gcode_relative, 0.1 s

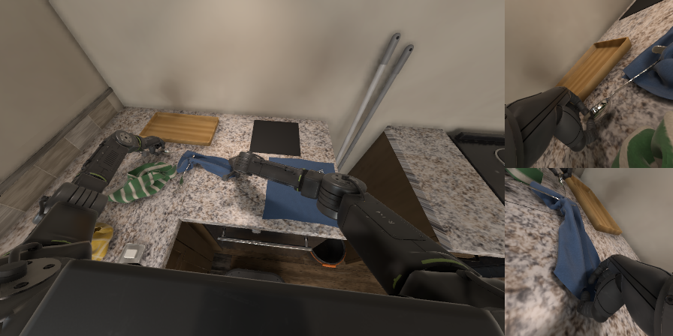R 538 128 913, 0 1 -100, 85 53 1, 7, tips 15 26 91, 15 54 92, 5 36 62, -8 34 55, -18 33 50. L 603 486 939, 8 -2 -100, -97 21 -8, 0, tips 15 -32 91, 16 -45 91, 6 -38 53, -8 -36 47, -18 -35 43. Base. Head 6 54. Camera 126 10 1540, 58 6 -81, 10 -100 0

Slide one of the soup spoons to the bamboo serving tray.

T1 G91 G1 X-0.7 Y-2.6 Z0.1
